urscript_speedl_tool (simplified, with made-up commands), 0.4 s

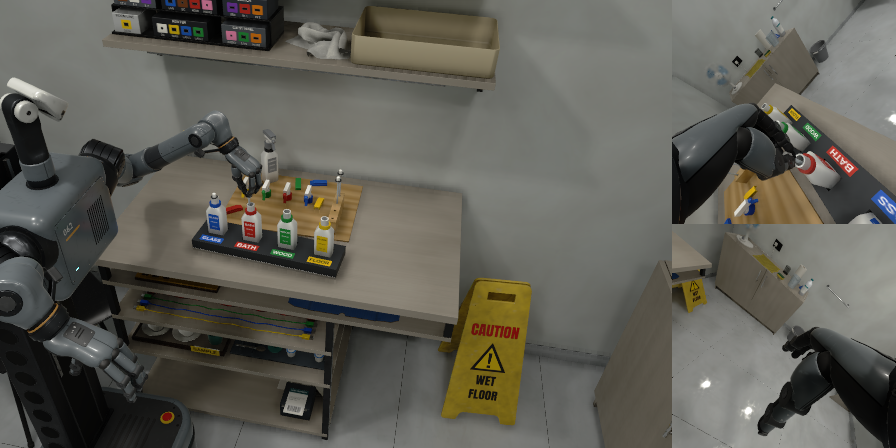R -368 841 647, 0 100 0, 99 0 -16, 96, tips 17 -13 122, 29 106 123, 6 107 125, -18 107 121. L -230 1006 1467, 5 100 4, -90 3 43, 2, tips 17 -35 124, 24 -54 124, 6 -53 125, -14 -43 56. Base. Camera 2051, 2 61 79, 100 -4 0

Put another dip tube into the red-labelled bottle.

right: speedl(in_tool([0.000, 0.000, 0.000, 0.00, 0.00, 0.00]), a=5)
right: rq_move(0)
right: set_thumb([0.000, 0.000, 0.000])
right: set_index([0.000, 0.000, 0.000])
right: set_middle([0.000, 0.000, 0.000])
right: set_ring([0.000, 0.000, 0.000])
left: speedl(in_tool([0.003, 0.004, 0.069, 0.02, 0.00, 0.00]), a=5)
left: rq_move(255)
left: set_thumb([0.000, 0.000, 0.000])
left: set_index([0.000, 0.000, 0.000])
left: set_middle([0.000, 0.000, 0.000])
left: set_ring([0.000, 0.000, 0.000])
set_base([0.000, 0.000, 0.000])
